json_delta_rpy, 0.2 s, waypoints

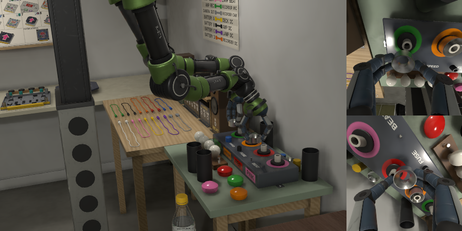R 536 -45 122, -1 0 -100, -80 59 1, 41, tips 0 -29 145, 12 29 146, -12 28 146. L 540 167 119, -13 1 -99, -4 -100 0, 40, tips 0 28 145, 12 -29 146, -12 -29 146. Base. Camera -149 -1471 713, 24 92 -30, 96 -27 -6

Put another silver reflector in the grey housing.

{"right": {"position": {"x": 24.3, "y": -13.4, "z": -6.1}, "rotation": {"roll": -0.1, "pitch": -0.4, "yaw": 0.1}, "grip": 0.21, "thumb": {"thumb_x": 0.0, "thumb_y": 8.0, "thumb_z": -1.9}, "index": {"index_x": 0.0, "index_y": -7.4, "index_z": -1.7}, "middle": {"middle_x": 0.0, "middle_y": -7.4, "middle_z": -1.7}}, "left": {"position": {"x": 24.9, "y": -6.3, "z": -4.2}, "rotation": {"roll": -0.2, "pitch": -0.4, "yaw": 0.5}, "grip": 0.21, "thumb": {"thumb_x": 0.0, "thumb_y": -9.2, "thumb_z": -2.2}, "index": {"index_x": 0.0, "index_y": 6.1, "index_z": -1.2}, "middle": {"middle_x": 0.0, "middle_y": 7.8, "middle_z": -1.7}}, "base": {"forward": -0.1, "left": -0.1, "turn_left": 0.0}}
